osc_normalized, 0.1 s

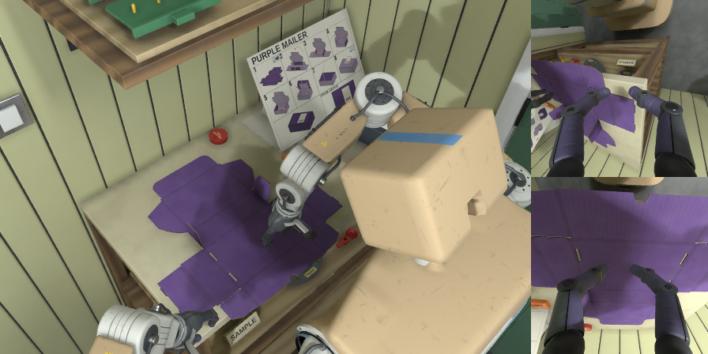R 384 -40 62, 21 1 -98, 0 100 1, 29, tips 0 -23 146, 0 23 147. L 311 245 60, 13 -47 -87, 6 88 -47, 26, tips 0 22 146, 0 -21 146. Base. Camera -123 451 1053, 50 -45 -74, -67 -75 0

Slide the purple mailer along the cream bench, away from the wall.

[0.107, -0.078, 0.054, 0.029, -0.018, -0.008, 0.57, 0.000, 0.000, 0.000, 0.000, 0.000, 0.000, 0.000, 0.000, 0.000, 0.000, 0.000, 0.000, 0.58, 0.000, 0.000, 0.000, 0.000, 0.000, 0.000, 0.000, 0.000, 0.000]
